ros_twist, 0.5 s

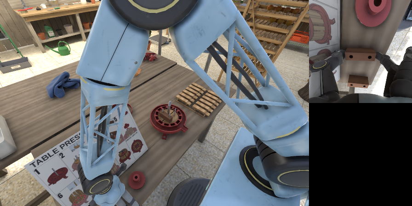R 439 360 32, -2 0 -100, -100 -8 2, 83, tips 0 -55 176, 30 124 157, 0 52 178, -30 124 158. Camera 219 372 744, 46 -55 -70, -76 -65 2

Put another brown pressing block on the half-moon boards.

twist: {linear: {x: -0.001, y: -0.001, z: 0.017}, angular: {x: 0.00, y: 0.00, z: 0.00}}
gripper: {position: 0.064}
thumb: {thumb_x: 0.000, thumb_y: 0.022, thumb_z: -0.002}
index: {index_x: 0.000, index_y: -0.025, index_z: 0.019}
middle: {middle_x: 0.000, middle_y: -0.029, middle_z: -0.004}
ring: {ring_x: 0.000, ring_y: -0.025, ring_z: 0.021}
